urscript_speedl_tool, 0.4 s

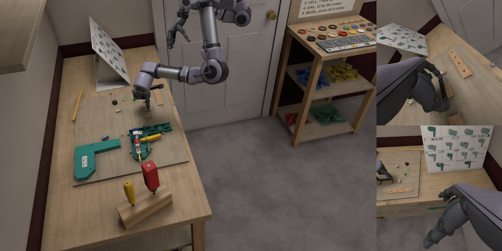R -79 796 1529, 26 82 -51, -91 39 16, 96, tips 15 -12 123, 26 105 124, 5 106 125, -16 106 122, -40 102 103. L -245 933 1178, 0 100 1, 35 1 -94, 37, tips 15 -9 124, 23 -78 126, 5 -44 63, -12 -43 56, -28 -40 52. Base. Camera 1846, -2 68 73, 100 4 0

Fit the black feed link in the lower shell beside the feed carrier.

speedl(in_tool([0.000, 0.000, 0.000, 0.00, 0.00, 0.00]), a=5) # right
rq_move(0) # right
set_thumb([0.000, 0.000, 0.000]) # right
set_index([0.000, 0.000, 0.000]) # right
set_middle([0.000, 0.000, 0.000]) # right
set_ring([0.000, 0.000, 0.000]) # right
set_little([0.000, 0.000, 0.000]) # right
speedl(in_tool([-0.054, 0.135, -0.055, 0.03, 0.01, 0.00]), a=5) # left
rq_move(197) # left
set_thumb([0.000, 0.000, 0.000]) # left
set_index([0.000, 0.000, 0.000]) # left
set_middle([0.000, 0.000, 0.000]) # left
set_ring([0.000, 0.000, 0.000]) # left
set_little([0.000, 0.000, 0.000]) # left
set_base([0.000, 0.000, 0.000])
